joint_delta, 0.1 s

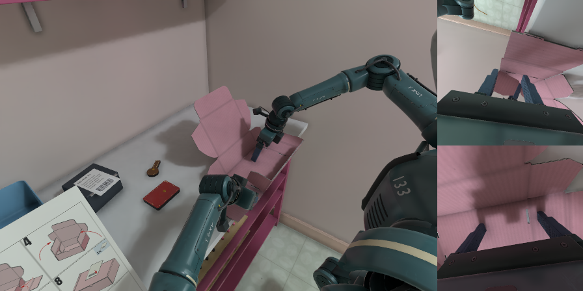R joints 110 31 -123 92 -85 55 -135, 556 -151 797, 28 7 -96, 22 -97 0, 110. L joints 74 56 -79 118 -84 50 -23, 427 84 825, 15 -68 -72, 98 21 1, 50. Torso joints 246. Base. Camera 115 467 1359, 60 -54 -58, -68 -73 -2

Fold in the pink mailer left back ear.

R489499495498502497498501 L502490525403573540395500 B500500500
